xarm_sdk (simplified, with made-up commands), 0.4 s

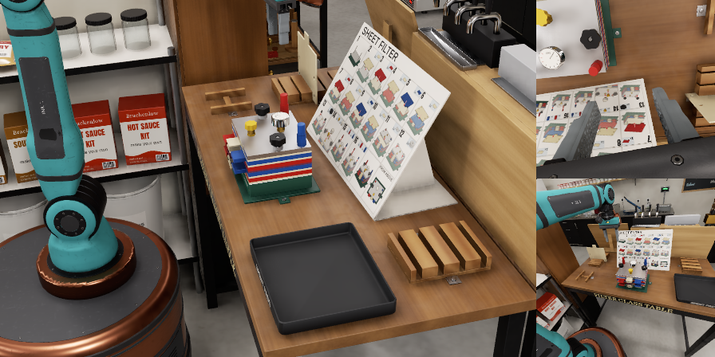R 557 -205 283, 0 0 -100, 5 100 0, 57. Camera -73 -1692 897, 31 79 -52, 92 -39 -4
arm.set_servo_cartesian([557.0, -204.8, 283.5, 179.9, 0.0, 177.2])
arm.set_gripper_position(442)

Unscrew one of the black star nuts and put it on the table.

arm.set_servo_cartesian([544.6, -213.9, 266.6, 179.9, -0.2, 136.4])
arm.set_gripper_position(336)
